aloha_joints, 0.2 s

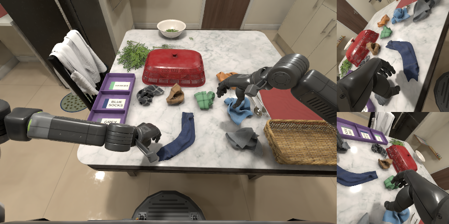R joints 52 60 -48 114 69 -67 11, 463 -232 207, 0 0 -100, 82 57 0, 57, tips 15 11 124, 21 82 125, 4 83 125, -13 83 122, -27 85 109. L joints 74 42 -108 128 28 -60 69, 337 69 74, -3 4 -100, -81 59 5, 38, tips 15 -20 124, 21 -73 126, 4 -73 125, -12 -74 122, -28 -76 109. Torso joints 321. Base. Head 0 52. Camera 77 -1 643, 60 0 -80, 0 -100 0
[1.290, 0.726, -1.886, 2.235, 0.483, -1.055, 1.197, 0.39, 0.015, -0.020, 0.124, 0.021, -0.073, 0.126, 0.004, -0.073, 0.125, -0.012, -0.074, 0.122, -0.028, -0.076, 0.109, 0.912, 1.044, -0.844, 1.981, 1.198, -1.163, 0.186, 0.59, 0.015, 0.011, 0.124, 0.021, 0.082, 0.125, 0.004, 0.083, 0.125, -0.013, 0.083, 0.122, -0.027, 0.085, 0.109, 0.321, 0.000, 0.000, 0.000, 0.001, 0.906]

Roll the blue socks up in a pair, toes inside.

[1.345, 0.632, -1.942, 2.180, 0.593, -0.980, 1.075, 0.40, 0.015, -0.020, 0.124, 0.021, -0.073, 0.126, 0.004, -0.073, 0.125, -0.012, -0.074, 0.122, -0.027, -0.075, 0.109, 0.913, 1.045, -0.844, 1.982, 1.199, -1.164, 0.186, 0.58, 0.015, 0.011, 0.124, 0.021, 0.082, 0.125, 0.004, 0.083, 0.125, -0.012, 0.083, 0.122, -0.028, 0.084, 0.109, 0.320, 0.000, 0.000, 0.000, -0.001, 0.904]
